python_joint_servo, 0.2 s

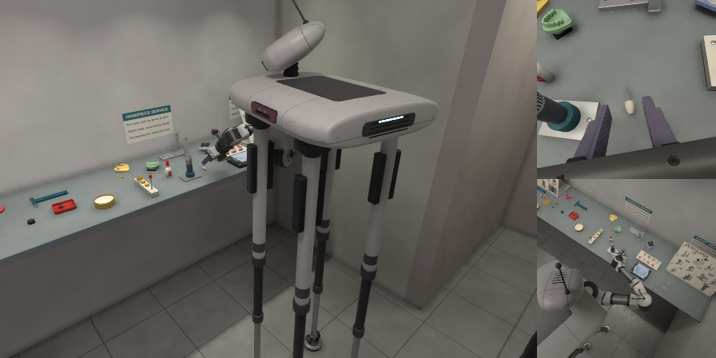R joints 60 105 -99 144 44 -53 -101, 670 125 906, 65 33 -69, 45 -89 -1, 38. Torso joints 596. Base. Camera -812 691 1595, 76 -47 -45, -52 -85 1
arm.servo_j([1.050, 1.838, -1.724, 2.509, 0.768, -0.920, -1.759])
arm.gripper.move(0.038)
torso.move(0.596)
base.move(0.000, 0.000, 0.000)

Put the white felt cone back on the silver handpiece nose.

arm.servo_j([1.010, 1.798, -1.771, 2.476, 0.712, -0.937, -1.744])
arm.gripper.move(0.030)
